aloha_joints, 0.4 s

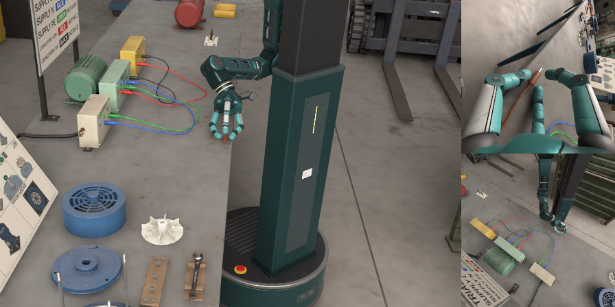R joints -87 -10 112 49 -107 2, -81 306 23, -65 55 -53, 36 83 42, 28, tips 0 -22 152, 20 11 152, -19 11 152. Torso joints 713. Base. Camera -1280 1260 815, 67 -55 -49, -61 -79 5
[-1.515, -0.177, 1.958, 0.851, -1.865, 0.037, 0.19, 0.000, -0.022, 0.152, 0.020, 0.011, 0.152, -0.019, 0.011, 0.152, 0.713, 0.000, 0.000, 0.000]

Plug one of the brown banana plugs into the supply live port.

[-1.520, -0.176, 1.930, 0.843, -1.843, 0.021, 0.13, 0.000, -0.018, 0.152, 0.015, 0.009, 0.152, -0.015, 0.009, 0.152, 0.712, 0.000, 0.000, -0.001]
